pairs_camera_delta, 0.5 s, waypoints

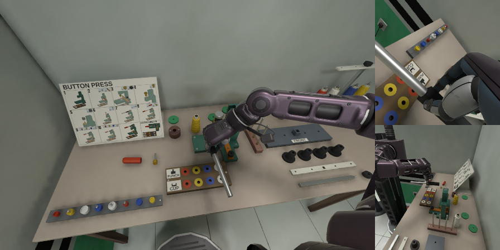R 82 78 476, -2 60 80, -97 19 -17, 3, tips 13 28 104, 13 50 105, 6 38 53, -9 36 47, -18 35 42. Base. Camera 600, 0 -67 -75

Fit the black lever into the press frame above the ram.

position x=-17 y=-67 z=+21 rotation rx=+0.3 ry=+14.9 rz=+16.7 grip=-3 thumb thumb_x=+1 thumb_y=+23 thumb_z=-10 index index_x=+5 index_y=-23 index_z=-11 middle middle_x=+0 middle_y=-1 middle_z=+1 ring ring_x=+0 ring_y=+0 ring_z=+0 little little_x=+0 little_y=+0 little_z=+0 | base forward=+0 left=+0 turn_left=+0.0
